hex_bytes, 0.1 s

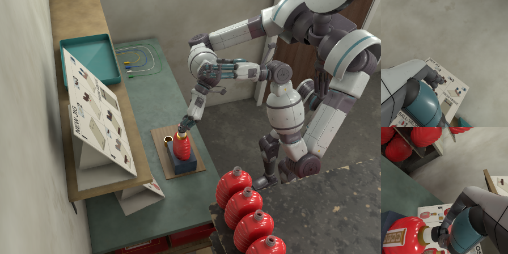R -1 1127 1060, -51 86 0, -12 -7 -99, 3, tips 19 41 152, 24 74 155, 9 56 80. L 110 803 1071, -91 14 39, 41 35 84, 119, tips 21 14 152, 30 -130 154, 6 -130 154. Base. Camera 2188, 2 73 68, 100 -3 0

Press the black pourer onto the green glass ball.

8147FC82C800800800FFF8008008008067FB7F38008008007F88077FF800800800000800800800800800800800800800800800800
